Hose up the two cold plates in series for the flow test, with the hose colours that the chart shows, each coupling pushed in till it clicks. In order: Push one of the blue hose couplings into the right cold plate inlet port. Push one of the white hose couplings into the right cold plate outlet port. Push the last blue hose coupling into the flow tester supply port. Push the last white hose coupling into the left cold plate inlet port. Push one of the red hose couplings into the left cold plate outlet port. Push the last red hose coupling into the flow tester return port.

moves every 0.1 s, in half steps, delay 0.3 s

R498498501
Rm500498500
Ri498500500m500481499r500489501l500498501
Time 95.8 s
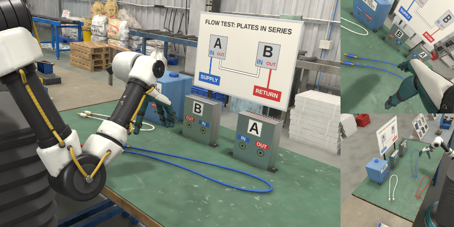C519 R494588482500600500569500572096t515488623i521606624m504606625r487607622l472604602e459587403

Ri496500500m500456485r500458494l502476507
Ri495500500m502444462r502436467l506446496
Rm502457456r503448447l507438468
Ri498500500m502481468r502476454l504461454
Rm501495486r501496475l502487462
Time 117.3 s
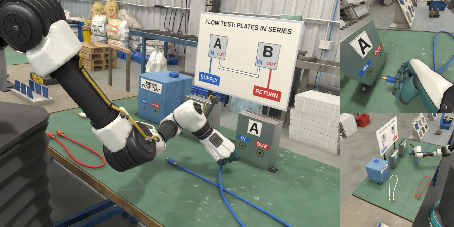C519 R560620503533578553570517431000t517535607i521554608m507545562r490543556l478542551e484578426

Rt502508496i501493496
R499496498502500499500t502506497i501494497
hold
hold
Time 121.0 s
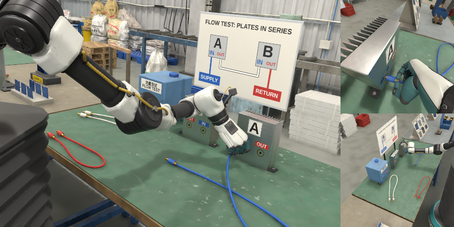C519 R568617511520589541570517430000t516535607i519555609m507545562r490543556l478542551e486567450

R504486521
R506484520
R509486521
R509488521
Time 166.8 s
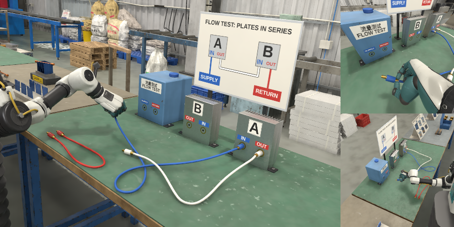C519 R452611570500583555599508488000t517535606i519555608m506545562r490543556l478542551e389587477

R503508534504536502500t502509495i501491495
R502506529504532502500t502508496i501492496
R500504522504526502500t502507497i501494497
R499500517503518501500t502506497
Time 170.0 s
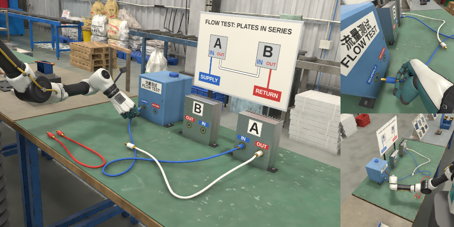C519 R472621597538578550563518424000t514535607i519554608m506545562r490543556l478542551e386578529

R504496507t504513493i502488493
R503496505t504514492i501488492
R502498503t504510495i500491495
R501496504t504509495i501492495
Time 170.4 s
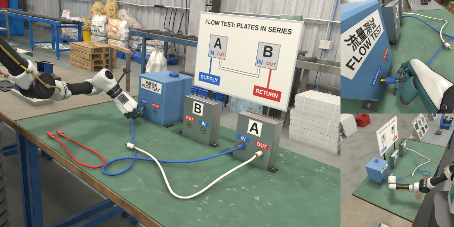C519 R474622599538578550563518424000t515535607i521554608m506545562r490543556l478542551e389575532

R498492504497498502500t504510495i502491495
R495484503491494508500t504512494i502490494
R492478503489492512500t504513493i501488493
R492476503488492515500t504513492
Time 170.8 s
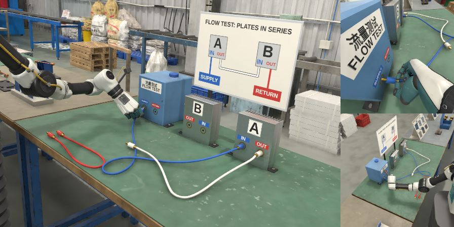C519 R475622599538578550563518424000t514535607i519554608m506545562r490543556l478542551e389574533

R493474507487490513500
R493476507487490513500i501487492
R495480508490494511500
R501486509
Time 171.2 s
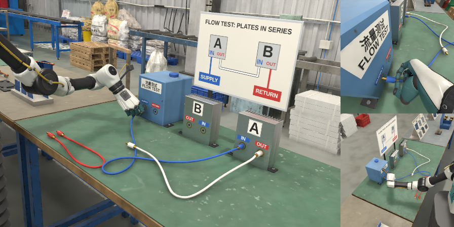C519 R474620599528585545565518426000t515536607i520555609m506545562r490543556l478542551e391573534

hold
R502492506
hold
hold
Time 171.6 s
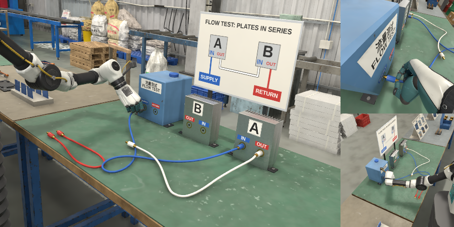C519 R473618600521589541567517428000t515536607i519555609m506545562r490543556l478542551e392569537

R503488508
R505486511
R506486513
R504486514
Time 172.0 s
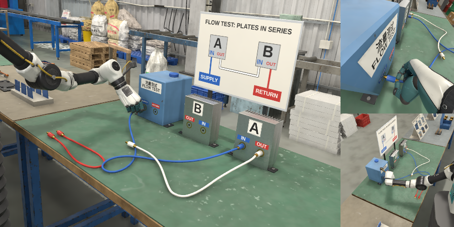C519 R473618600521589541567517428000t515536607i519555609m506545562r490543556l478542551e393569538

R505486516
R508488516
R508492519
R508492519
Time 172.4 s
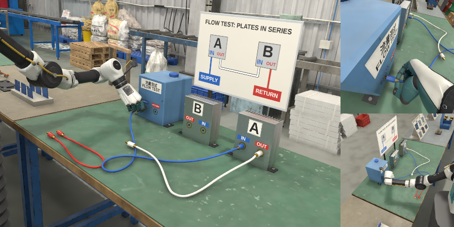C519 R474617601521589540566517427000t515536607i519555609m506545562r490543556l478542551e393567539

R507488522
R504488517
R504484517
R506484517
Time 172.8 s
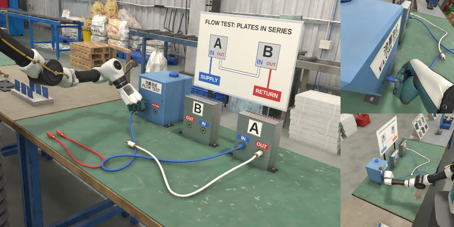C519 R474617602521589540566517427000t515536606i519555609m506545562r490543556l478542551e394565541

hold
R509486518
R509488521
R509490521
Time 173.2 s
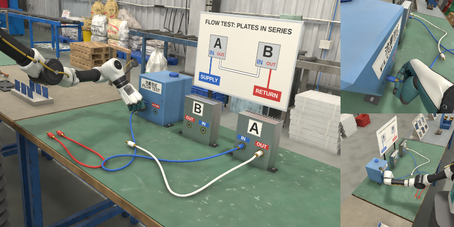C519 R474617602521589540566517427000t515536606i518555609m506545562r490543556l478542551e394565541

R506492513
R501494504
R498494497
R494496494
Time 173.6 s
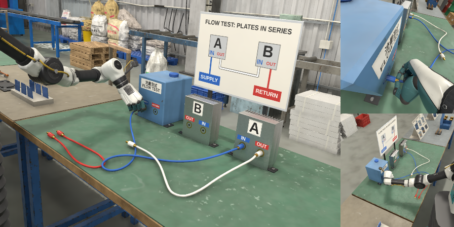C519 R474617602521589540566517427000t515536606i518556609m506545562r490543556l478542551e394564542

R494496494
Rt503511494i502488493
Rt503508497i502492496
Rt502509496i501490495
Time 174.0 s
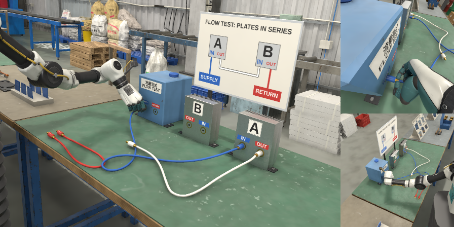C519 R474617602521589541567517428000t516536606i519555609m506545562r490543556l478542551e393567539

Rt501510494i500489493
Rt501509495i501491494m500500501l500500501
Rt501502498i500500497m500498504r500498504l500500503
Rt501494500i499509498m500499506r500497508l501498506
